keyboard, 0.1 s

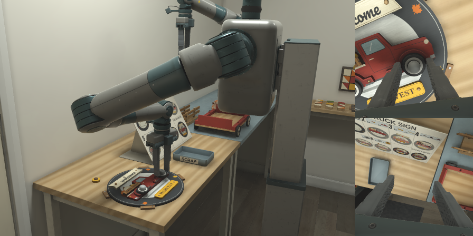R 36 157 1643, 0 100 0, 35 0 94, 75. L -51 589 1194, 0 100 0, 65 0 76, 48. Base. Camera 636, 1 29 96, 100 -2 0

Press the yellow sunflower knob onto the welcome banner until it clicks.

L> r5
